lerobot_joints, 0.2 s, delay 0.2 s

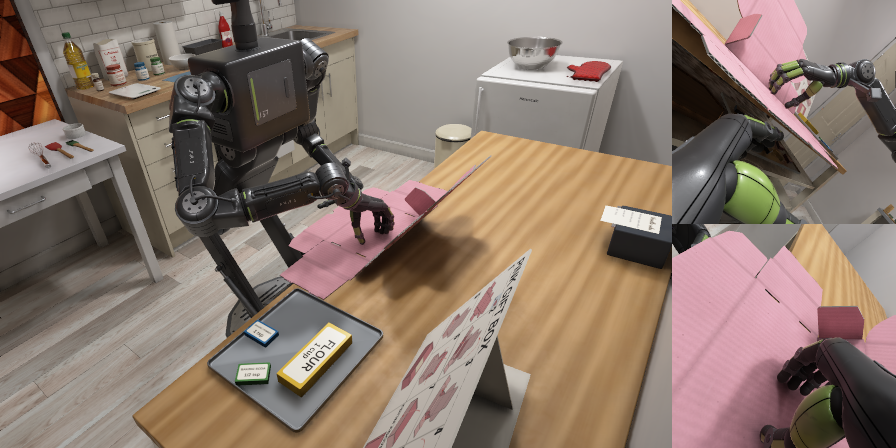R joints 50 37 -62 100 73 -60 -35, 460 -64 858, 15 -1 -99, 11 99 1, 47, tips 15 15 124, 21 78 125, 4 78 125, -13 78 121, -28 80 109. L joints -29 13 -9 94 129 -57 -46, 243 47 804, -7 -100 5, -98 6 -18, 96, tips 15 12 123, 21 -106 124, 4 -106 126, -12 -107 122, -27 -101 104. Torso joints 434. Base. Camera 1023 -828 1519, -56 62 -55, 78 63 -7
{"right_j1.pos": 50.1, "right_j2.pos": 36.8, "right_j3.pos": -62.2, "right_j4.pos": 100.4, "right_j5.pos": 72.8, "right_j6.pos": -60.0, "right_j7.pos": -35.3, "right_grip.pos": 49, "right_thumb_x.pos": 14.9, "right_thumb_y.pos": 15.2, "right_thumb_z.pos": 124.4, "right_index_x.pos": 20.9, "right_index_y.pos": 77.6, "right_index_z.pos": 124.9, "right_middle_x.pos": 4.0, "right_middle_y.pos": 77.6, "right_middle_z.pos": 125.3, "right_ring_x.pos": -12.7, "right_ring_y.pos": 78.3, "right_ring_z.pos": 121.5, "right_little_x.pos": -27.6, "right_little_y.pos": 80.4, "right_little_z.pos": 109.4, "left_j1.pos": -28.8, "left_j2.pos": 13.3, "left_j3.pos": -8.6, "left_j4.pos": 93.7, "left_j5.pos": 129.2, "left_j6.pos": -57.4, "left_j7.pos": -46.0, "left_grip.pos": 100, "left_thumb_x.pos": 15.4, "left_thumb_y.pos": 11.9, "left_thumb_z.pos": 123.1, "left_index_x.pos": 21.1, "left_index_y.pos": -105.9, "left_index_z.pos": 124.2, "left_middle_x.pos": 4.0, "left_middle_y.pos": -106.3, "left_middle_z.pos": 125.6, "left_ring_x.pos": -12.2, "left_ring_y.pos": -107.3, "left_ring_z.pos": 122.0, "left_little_x.pos": -27.5, "left_little_y.pos": -100.8, "left_little_z.pos": 104.1, "t1.pos": 433.8, "forward.pos": 0.0, "left.pos": 0.0, "turn_left.pos": 0.0}

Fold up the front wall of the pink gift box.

{"right_j1.pos": 49.2, "right_j2.pos": 36.6, "right_j3.pos": -62.6, "right_j4.pos": 99.6, "right_j5.pos": 72.5, "right_j6.pos": -59.2, "right_j7.pos": -36.1, "right_grip.pos": 48, "right_thumb_x.pos": 15.3, "right_thumb_y.pos": 16.2, "right_thumb_z.pos": 124.8, "right_index_x.pos": 20.7, "right_index_y.pos": 77.6, "right_index_z.pos": 125.9, "right_middle_x.pos": 4.0, "right_middle_y.pos": 76.8, "right_middle_z.pos": 124.9, "right_ring_x.pos": -12.7, "right_ring_y.pos": 78.1, "right_ring_z.pos": 121.4, "right_little_x.pos": -27.6, "right_little_y.pos": 80.3, "right_little_z.pos": 109.4, "left_j1.pos": -28.4, "left_j2.pos": 12.6, "left_j3.pos": -12.0, "left_j4.pos": 94.2, "left_j5.pos": 129.0, "left_j6.pos": -54.1, "left_j7.pos": -47.4, "left_grip.pos": 100, "left_thumb_x.pos": 15.4, "left_thumb_y.pos": 11.9, "left_thumb_z.pos": 123.3, "left_index_x.pos": 21.2, "left_index_y.pos": -105.9, "left_index_z.pos": 124.2, "left_middle_x.pos": 4.6, "left_middle_y.pos": -106.1, "left_middle_z.pos": 125.2, "left_ring_x.pos": -12.1, "left_ring_y.pos": -107.3, "left_ring_z.pos": 122.0, "left_little_x.pos": -28.2, "left_little_y.pos": -104.1, "left_little_z.pos": 102.1, "t1.pos": 433.1, "forward.pos": 0.0, "left.pos": 0.1, "turn_left.pos": 0.0}
